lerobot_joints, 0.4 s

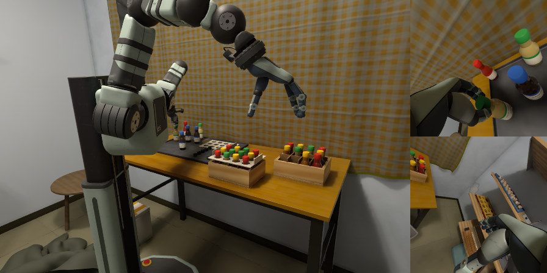R joints 166 -15 -45 110 -47 -25 0, 470 -306 379, 0 0 -100, 100 0 0, 81, tips 13 -10 103, 18 89 104, 3 90 105, -11 90 102. L joints 161 57 -106 93 -30 8 10, 3 743 111, 0 1 -100, 3 -100 -1, 20, tips 13 -23 104, 20 -56 105, 5 -56 105, -8 -34 52. Torso joints 675. Base. Camera 377 -825 472, -11 96 -27, 99 10 -4
{"right_j1.pos": 165.9, "right_j2.pos": -14.6, "right_j3.pos": -45.2, "right_j4.pos": 109.9, "right_j5.pos": -47.1, "right_j6.pos": -25.0, "right_j7.pos": 0.2, "right_grip.pos": 100, "right_thumb_x.pos": 12.5, "right_thumb_y.pos": -10.3, "right_thumb_z.pos": 103.3, "right_index_x.pos": 17.8, "right_index_y.pos": 89.0, "right_index_z.pos": 104.3, "right_middle_x.pos": 3.3, "right_middle_y.pos": 89.6, "right_middle_z.pos": 105.3, "right_ring_x.pos": -10.5, "right_ring_y.pos": 89.9, "right_ring_z.pos": 102.2, "left_j1.pos": 160.9, "left_j2.pos": 56.9, "left_j3.pos": -106.0, "left_j4.pos": 93.0, "left_j5.pos": -30.4, "left_j6.pos": 8.3, "left_j7.pos": 10.5, "left_grip.pos": 25, "left_thumb_x.pos": 12.8, "left_thumb_y.pos": -22.8, "left_thumb_z.pos": 104.0, "left_index_x.pos": 19.9, "left_index_y.pos": -56.1, "left_index_z.pos": 105.3, "left_middle_x.pos": 4.9, "left_middle_y.pos": -55.6, "left_middle_z.pos": 104.9, "left_ring_x.pos": -8.3, "left_ring_y.pos": -33.9, "left_ring_z.pos": 52.4, "t1.pos": 675.4, "forward.pos": 0.0, "left.pos": 0.0, "turn_left.pos": 0.0}

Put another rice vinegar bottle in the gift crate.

{"right_j1.pos": 165.8, "right_j2.pos": -14.4, "right_j3.pos": -45.2, "right_j4.pos": 109.9, "right_j5.pos": -47.1, "right_j6.pos": -25.0, "right_j7.pos": 0.1, "right_grip.pos": 100, "right_thumb_x.pos": 12.5, "right_thumb_y.pos": -10.3, "right_thumb_z.pos": 103.3, "right_index_x.pos": 17.8, "right_index_y.pos": 89.0, "right_index_z.pos": 104.3, "right_middle_x.pos": 3.3, "right_middle_y.pos": 89.6, "right_middle_z.pos": 105.3, "right_ring_x.pos": -10.6, "right_ring_y.pos": 89.9, "right_ring_z.pos": 102.2, "left_j1.pos": 160.7, "left_j2.pos": 54.0, "left_j3.pos": -107.4, "left_j4.pos": 94.0, "left_j5.pos": -31.9, "left_j6.pos": 6.4, "left_j7.pos": 10.7, "left_grip.pos": 7, "left_thumb_x.pos": 13.7, "left_thumb_y.pos": -34.4, "left_thumb_z.pos": 100.9, "left_index_x.pos": 19.0, "left_index_y.pos": -48.7, "left_index_z.pos": 103.5, "left_middle_x.pos": 5.0, "left_middle_y.pos": -49.3, "left_middle_z.pos": 102.7, "left_ring_x.pos": -8.3, "left_ring_y.pos": -33.9, "left_ring_z.pos": 50.5, "t1.pos": 675.5, "forward.pos": 0.0, "left.pos": 0.0, "turn_left.pos": 0.0}
